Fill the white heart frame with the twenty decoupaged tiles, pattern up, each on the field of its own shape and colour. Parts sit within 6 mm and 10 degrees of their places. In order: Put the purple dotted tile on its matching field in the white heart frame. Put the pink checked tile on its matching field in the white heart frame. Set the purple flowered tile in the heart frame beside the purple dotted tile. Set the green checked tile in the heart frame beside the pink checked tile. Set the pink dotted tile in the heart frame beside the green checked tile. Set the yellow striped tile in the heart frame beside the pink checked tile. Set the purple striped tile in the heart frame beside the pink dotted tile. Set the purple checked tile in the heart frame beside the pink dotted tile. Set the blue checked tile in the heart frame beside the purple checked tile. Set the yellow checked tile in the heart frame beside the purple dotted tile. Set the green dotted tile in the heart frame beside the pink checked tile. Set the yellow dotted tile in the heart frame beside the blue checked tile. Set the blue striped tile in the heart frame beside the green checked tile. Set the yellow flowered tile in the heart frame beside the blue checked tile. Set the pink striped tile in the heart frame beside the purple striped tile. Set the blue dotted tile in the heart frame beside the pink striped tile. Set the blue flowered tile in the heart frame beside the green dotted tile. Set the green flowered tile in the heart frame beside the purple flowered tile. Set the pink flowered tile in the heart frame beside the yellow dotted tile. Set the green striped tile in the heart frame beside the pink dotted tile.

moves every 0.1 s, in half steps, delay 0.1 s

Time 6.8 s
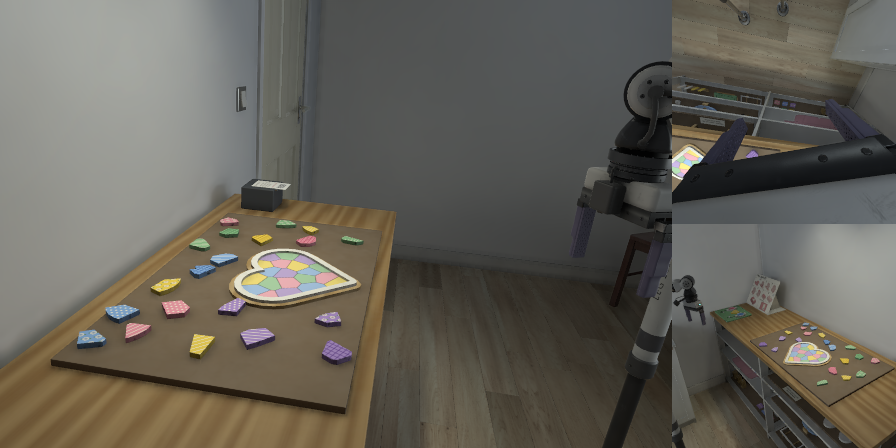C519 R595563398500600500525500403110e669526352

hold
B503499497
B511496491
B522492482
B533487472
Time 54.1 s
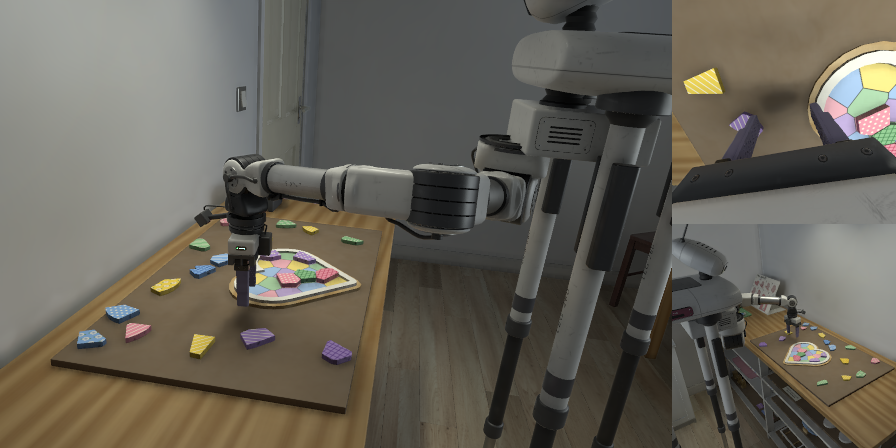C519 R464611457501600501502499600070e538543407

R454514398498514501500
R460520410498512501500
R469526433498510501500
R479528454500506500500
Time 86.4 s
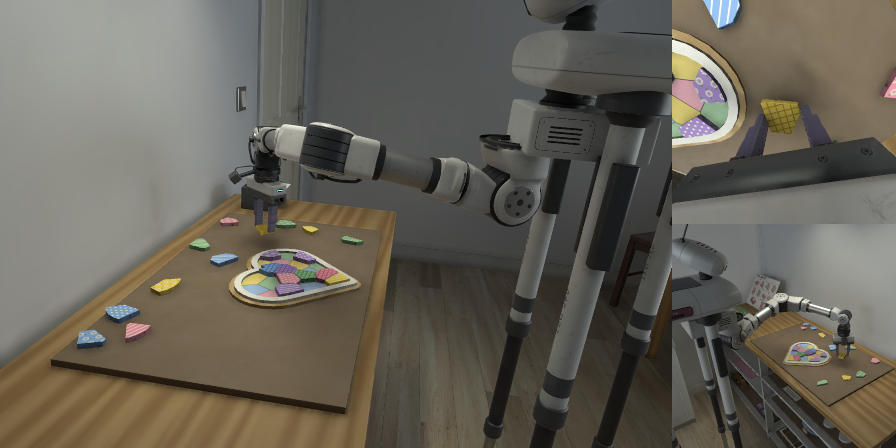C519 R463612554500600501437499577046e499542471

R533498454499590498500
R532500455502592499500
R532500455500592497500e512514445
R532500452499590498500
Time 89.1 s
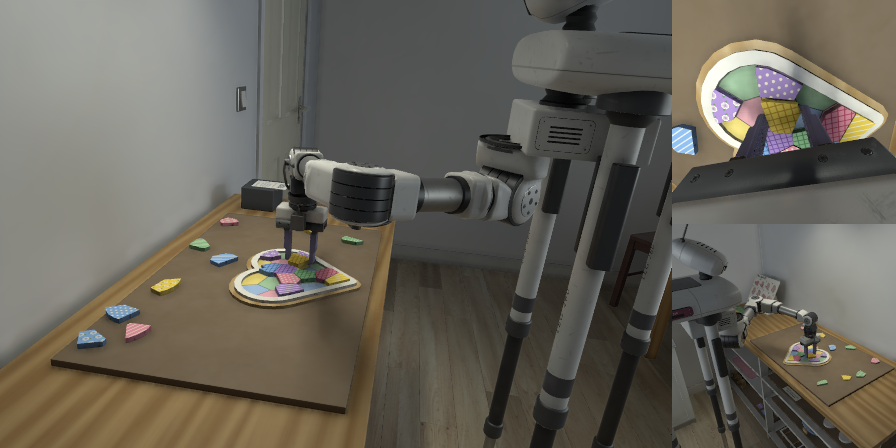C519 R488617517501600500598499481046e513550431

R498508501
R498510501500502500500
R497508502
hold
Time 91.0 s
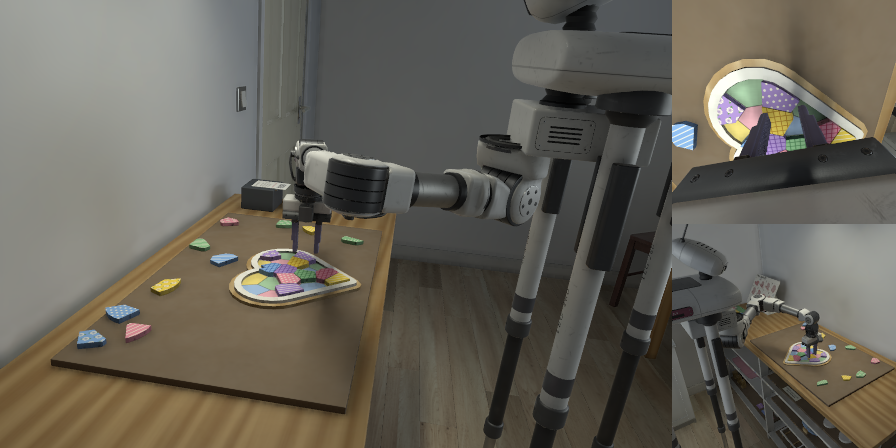C519 R492613524501600500600499497039e510548435

R569490596500430500500
R573496602500424500500
R573502602502422499500
R570508598503426500500
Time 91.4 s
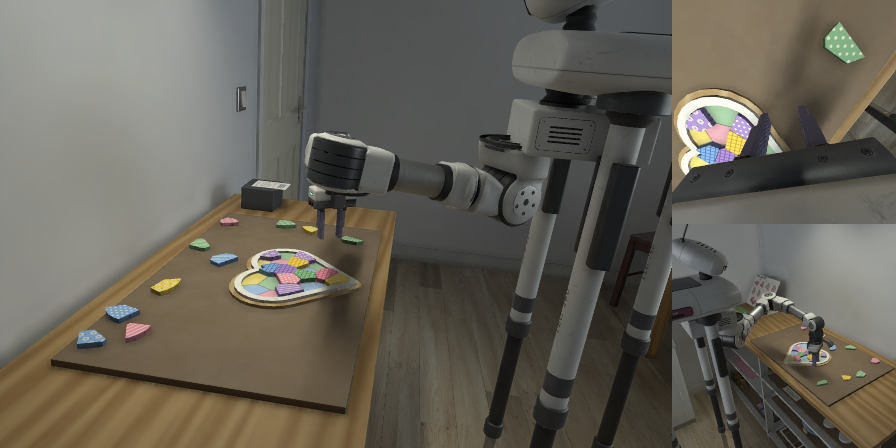C519 R507611545501600500588499547039e503543452

R563516588503432500500
R551524572500444500500
R537526552500460500500
R523524533502474499500
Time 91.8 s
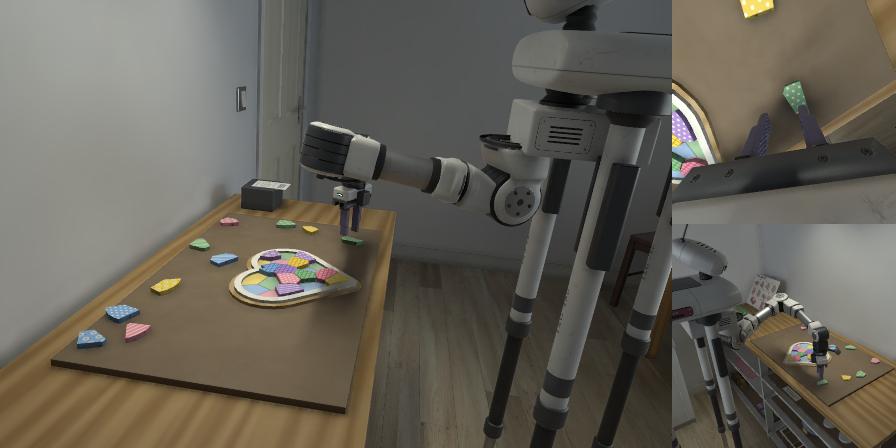C519 R519615562501600500559499581039e499542473

R513516518502486499500
R505510507
R501506502
R500502500501500502500
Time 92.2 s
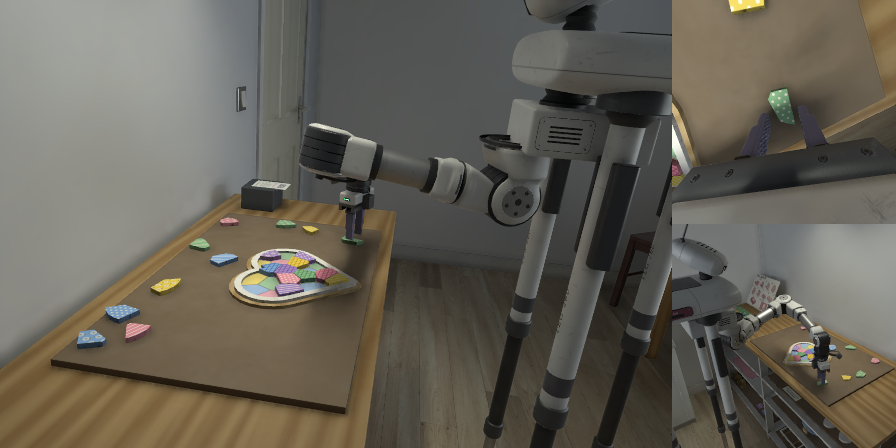C519 R522618565502600501551499586039e498543479

hold
R500500500500500500500
R500500500
hold
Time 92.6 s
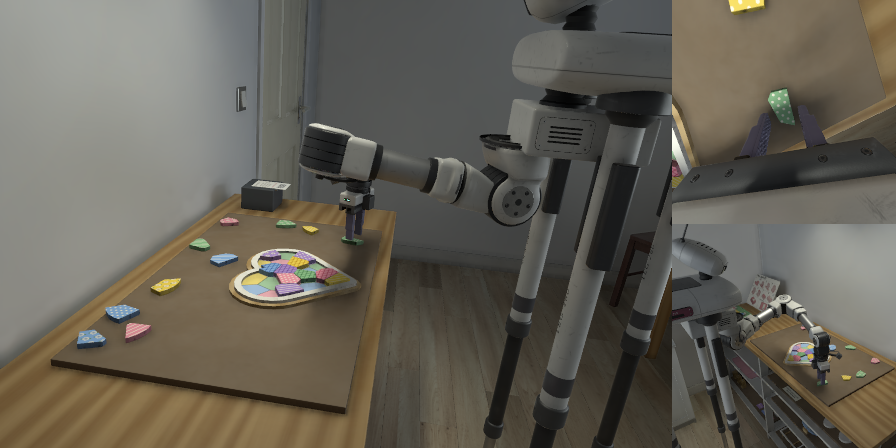C519 R522618565501600501551499586039e498543479

hold
R500506497
R500512497
R499514498
R500512500500500500480
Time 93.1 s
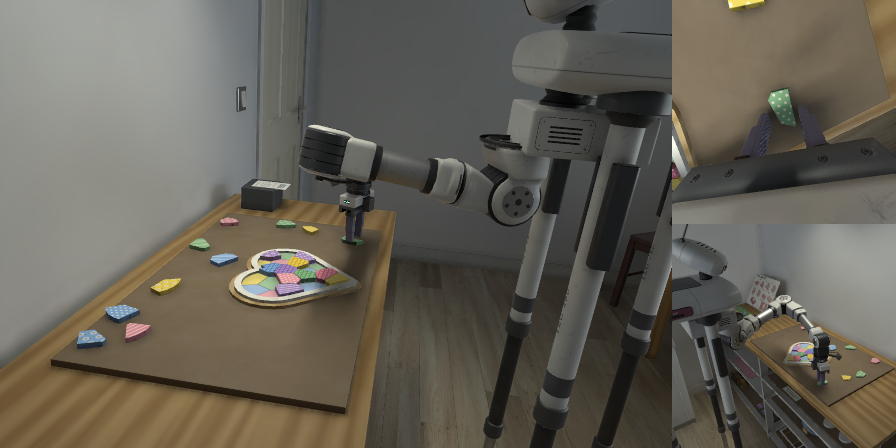C519 R522620565501600501551499586039e498544479

R500510500
hold
hold
hold
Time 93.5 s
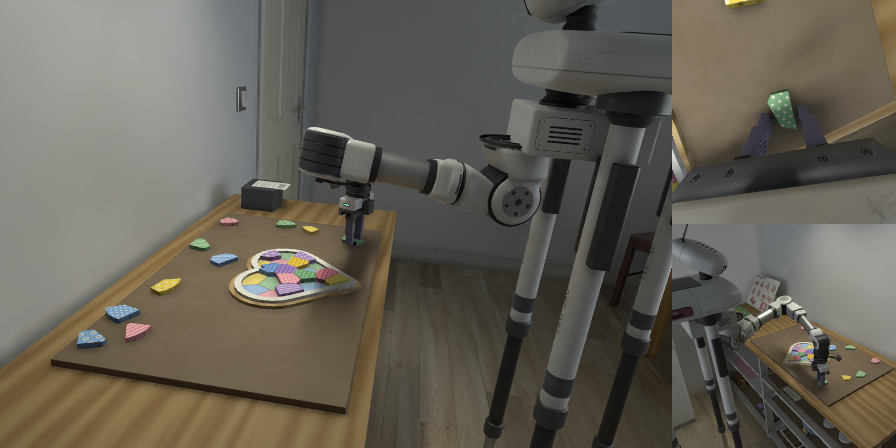C519 R522621565501600501551499586039e498545479

hold
hold
hold
hold
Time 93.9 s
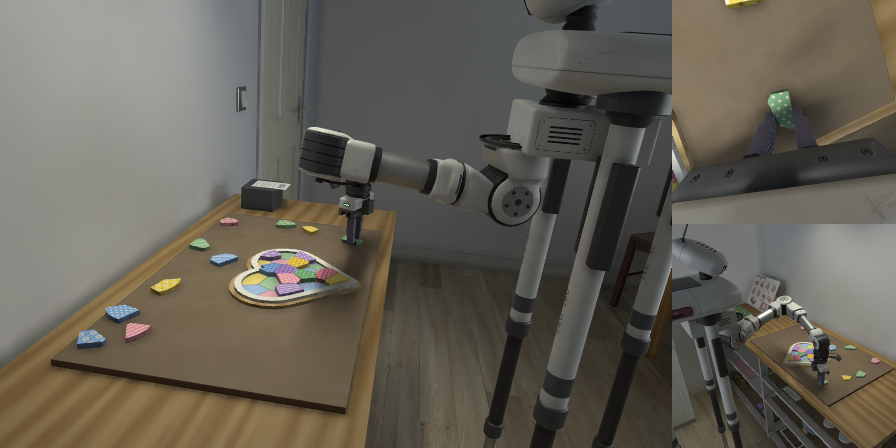C519 R522621565501600501551499586025e498545479

hold
hold
R500486500
R499472498
R493464483500504500500
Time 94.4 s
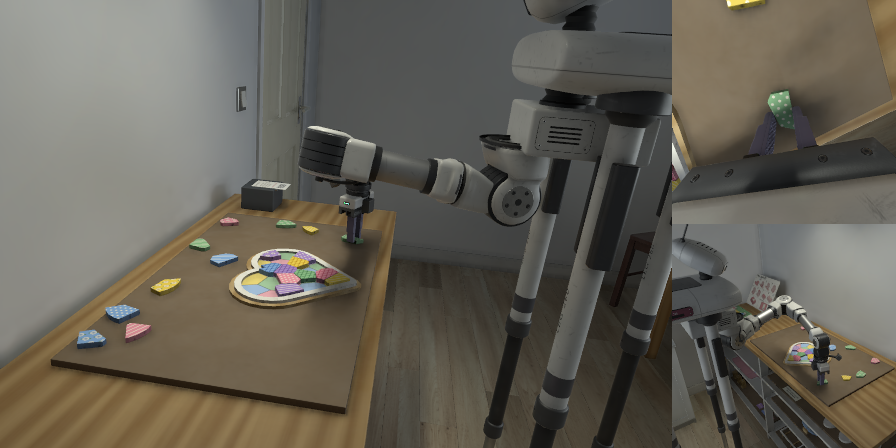C519 R522619565501600501551499586024e498544479

R486462463500508500500
R474466440500512500500
R467474423500516500500
R460486406499518498500
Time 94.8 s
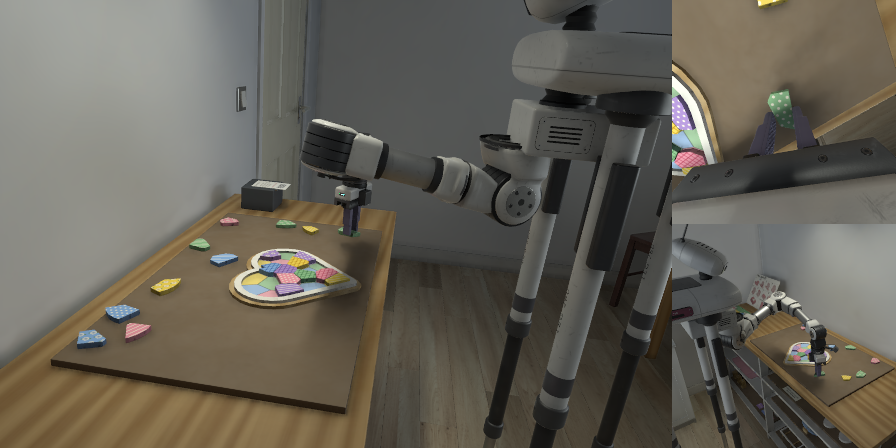C519 R518612555501600501557499582024e499540470

R455494397499522498500e530510387
R455500392498522501500
R454504395498522501500
R458510404498520501500
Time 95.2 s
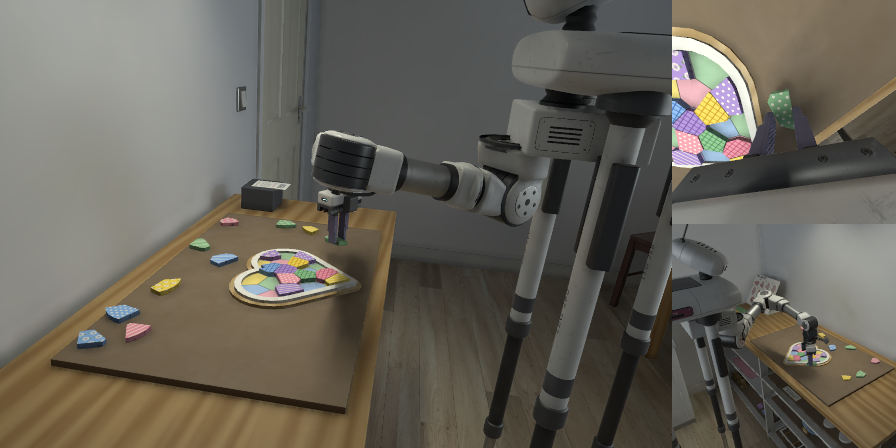C519 R508611534501600501569499572024e506541446

R464516415499518498500
R473518435499514498500
R482516454500510500500
R489512474498506501500
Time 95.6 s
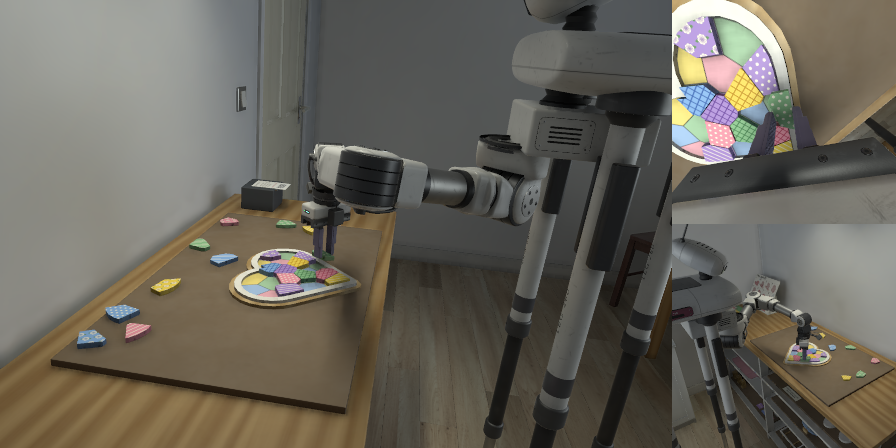C519 R501614518501600501577498563024e515543430

R493508487
R498506497
hold
hold
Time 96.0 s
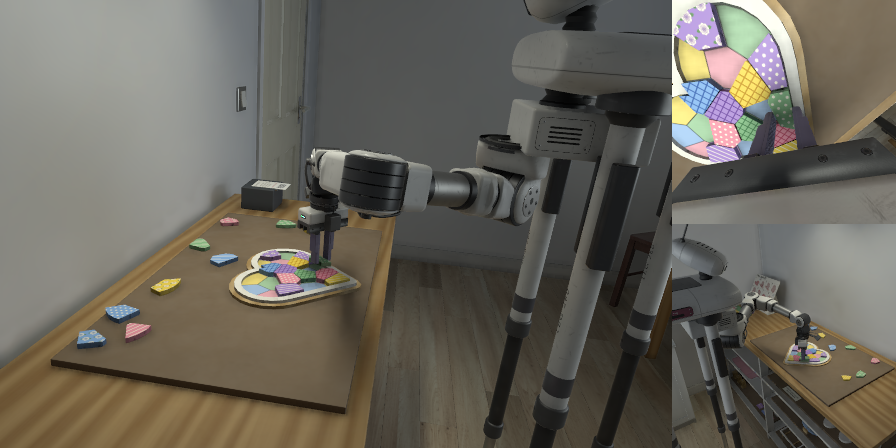C519 R500616515501600500579499562024e516544427

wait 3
R502502499500498500500
R502504499
R500506500500498500500
R500508500
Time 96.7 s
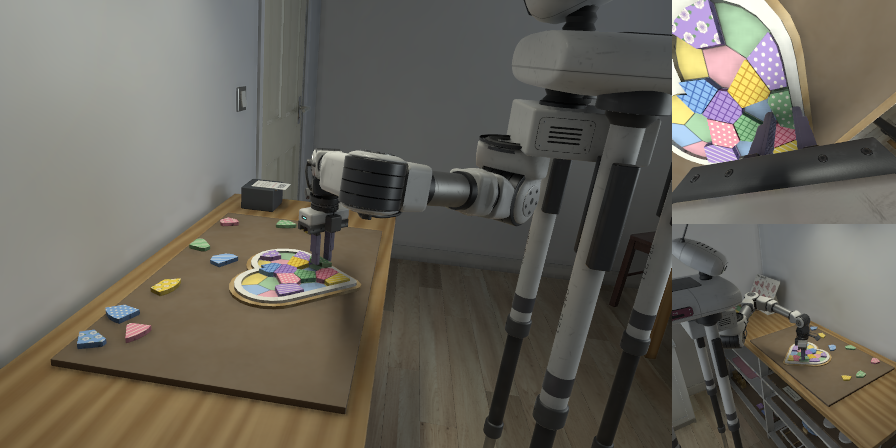C519 R501616515501600500578499563024e516544427

R500510500
R500510500
R501510502
R501508502
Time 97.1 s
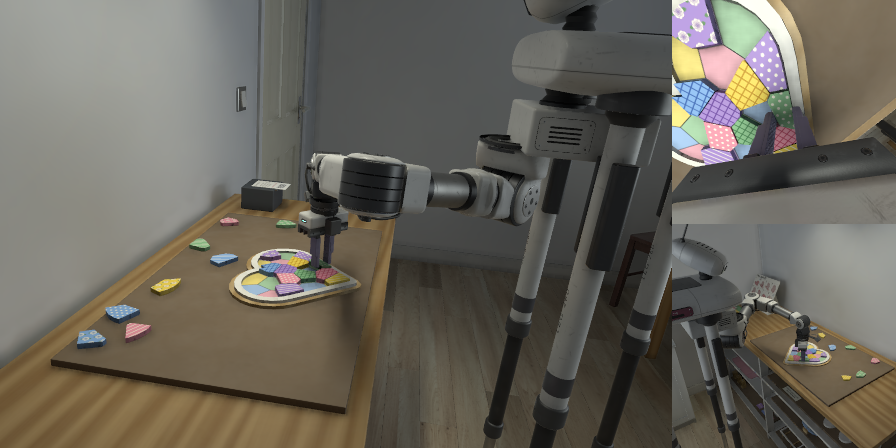C519 R501618515501600500578499563024e516545427

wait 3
R500500500500500500510
R500500500500500500508
hold
hold
